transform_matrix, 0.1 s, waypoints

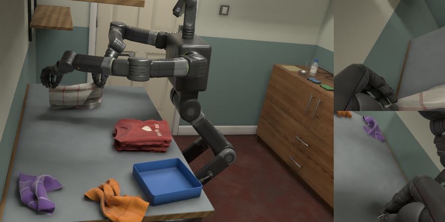R 444 88 164, 10 13 -99, 61 78 17, 0, tips 15 42 126, 20 52 126, 4 51 126, -13 49 123, -28 49 109. L 672 118 163, 13 -21 -97, -54 80 -25, 0, tips 16 -42 123, 21 -57 125, 4 -56 125, -12 -53 121, -28 -55 109. Base. Camera 586 1742 784, -26 -88 -40, -96 23 13
right matrix: -0.787 0.609 0.102 0.444 0.617 0.775 0.135 0.088 0.003 0.169 -0.986 0.164; gripper: 0.000; thumb: 0.015 0.042 0.126; index: 0.020 0.052 0.126; middle: 0.004 0.051 0.126; ring: -0.013 0.049 0.123; little: -0.028 0.049 0.109
left matrix: -0.829 -0.543 0.135 0.672 -0.559 0.802 -0.209 0.118 0.005 -0.249 -0.969 0.163; gripper: 0.000; thumb: 0.016 -0.042 0.123; index: 0.021 -0.057 0.125; middle: 0.004 -0.056 0.125; ring: -0.012 -0.053 0.121; little: -0.028 -0.055 0.109
base: 0.000 0.000 0.000

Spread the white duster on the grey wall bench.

right matrix: -0.787 0.608 0.105 0.442 0.617 0.775 0.139 0.116 0.003 0.174 -0.985 0.144; gripper: 0.001; thumb: 0.017 0.066 0.116; index: 0.020 0.038 0.120; middle: 0.004 0.044 0.123; ring: -0.013 0.047 0.122
left matrix: -0.829 -0.543 0.134 0.671 -0.560 0.802 -0.208 0.146 0.005 -0.248 -0.969 0.142; thumb: 0.017 -0.055 0.117; index: 0.020 -0.047 0.122; middle: 0.004 -0.053 0.123; ring: -0.012 -0.054 0.121; little: -0.028 -0.054 0.109
